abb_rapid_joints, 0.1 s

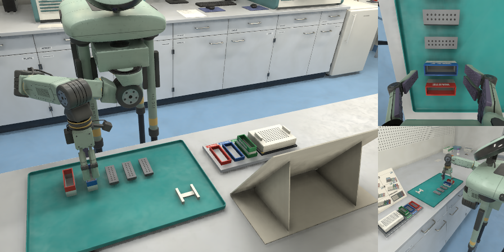R joints 88 105 -69 111 -68 103 -62, 591 -207 975, 0 1 -100, 100 1 0, 98. Torso joints 605. Base. Camera 1384 -218 1600, -77 33 -54, 38 92 3
MoveAbsJ [88.4,104.8,-69.3,111.4,-67.9,102.7,-62.1], vmax, fine, tool0;
g_MoveTo 98.2;
Set_torso [604.9];
Set_base [0.0,0.0,0.0];

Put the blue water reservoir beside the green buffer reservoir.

MoveAbsJ [88.4,104.7,-69.6,111.6,-68.4,102.6,-62.2], vmax, fine, tool0;
Set_base [-0.1,0.0,0.0];
